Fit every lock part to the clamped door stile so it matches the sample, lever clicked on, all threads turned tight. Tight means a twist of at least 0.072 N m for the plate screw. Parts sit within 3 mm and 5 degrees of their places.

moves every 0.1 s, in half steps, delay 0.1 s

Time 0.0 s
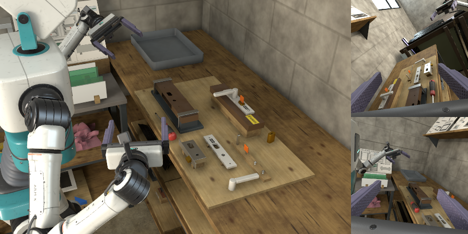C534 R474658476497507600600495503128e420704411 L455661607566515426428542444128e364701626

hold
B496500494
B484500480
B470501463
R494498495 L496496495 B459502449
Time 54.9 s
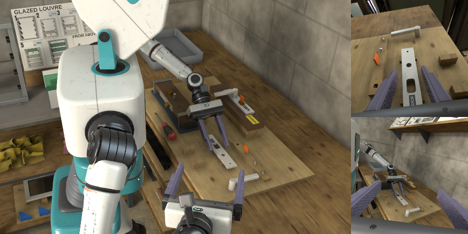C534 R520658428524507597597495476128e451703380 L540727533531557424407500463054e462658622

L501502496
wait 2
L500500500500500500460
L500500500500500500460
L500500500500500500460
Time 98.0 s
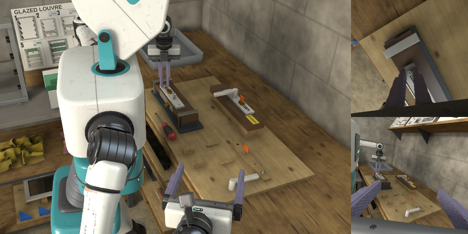C534 R520658428524507597597495476128e451704380 L489713625500600500597500524015e413649621

L500502500500394500500
L500500500500392500500e503502500
L500500500500392500500
L500500500500394500500
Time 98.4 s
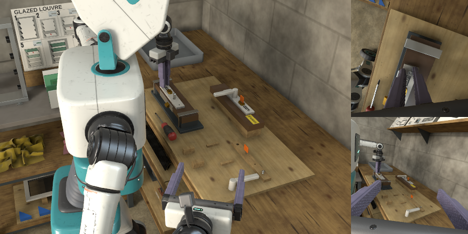C534 R520658428524507597597495476128e451704380 L489713625500600501548499587015e414649621

L500500500500394500500
L500500500498392499500e501506498
L500500500498392499500
L500500500500392500500
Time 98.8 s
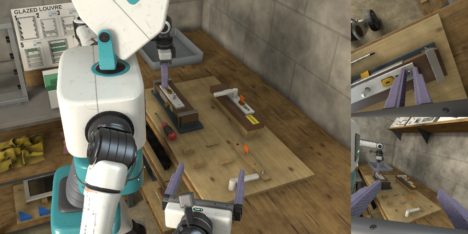C534 R520658428524507597597495476128e451704380 L489713625500600500468500595015e413649621

L500500500499392502500
L500500500500392500500
L500500500500392500500e498504499
L500500500500394500500
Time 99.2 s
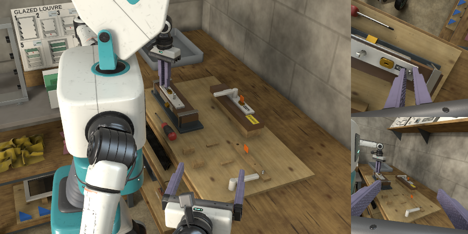C534 R520658428524507597597495476128e451704380 L489713625500600500405500531015e414649621

L500500500500394500500
L498500499500392500500
L500500500500392497500e500506497
L500500500498392499500
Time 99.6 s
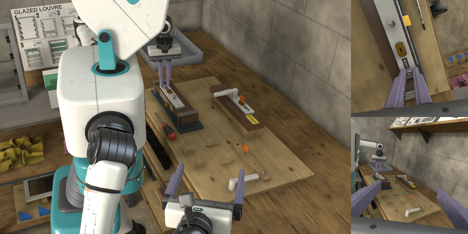C534 R520658428524507597597495476128e451704380 L489714625500600500408500460015e414649621

L500500500500392500500
L500500500500394500500
L501500498500402500500
L500500500500438500500
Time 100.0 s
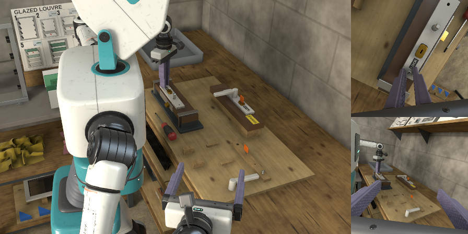C534 R520658428524507597597495476128e451704380 L489713625500600500465500406015e414648621

L500500500500478500500e498506499
L500500500
L500500500500502500485
L500500500
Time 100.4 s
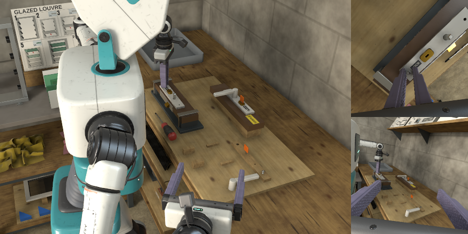C534 R520658428524507597597495476128e451704380 L489714625500600500474500404015e414649621

hold
hold
L501500498500506500500
L501500498500542500500
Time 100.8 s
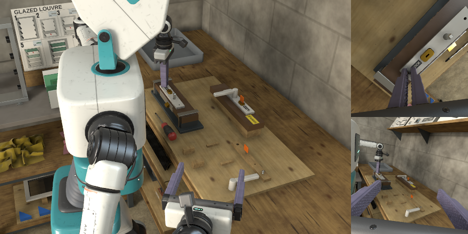C534 R520658428524507597597495476128e451704380 L489714625500600500467500405008e414649621

L501500498500582500500
L500500497500598500500
L500500497500600500500e498504499
L500500497500600500500
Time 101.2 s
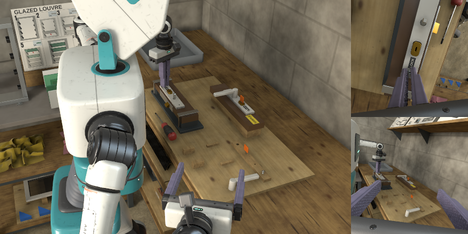C534 R520658428524507597597495476128e451704380 L489714625500600501417500444008e414649621

L500500497500600500500
L500500497499600502500
L500500497499600502500
L500500497499600502500e501508498
